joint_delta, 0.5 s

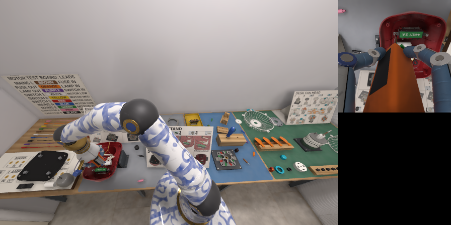R joints -38 36 28 89 -20 60 23, 341 423 1014, 1 -1 -100, 67 74 0, 40, tips 0 -24 145, 22 11 145, -30 16 145. Torso joints 585. Base. Head -15 45. Camera 17 128 1612, 68 -18 -71, -26 -97 0

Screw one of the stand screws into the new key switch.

R498509497504496489503485t500526487i467483479m532483484 T499 B500500500 E501500
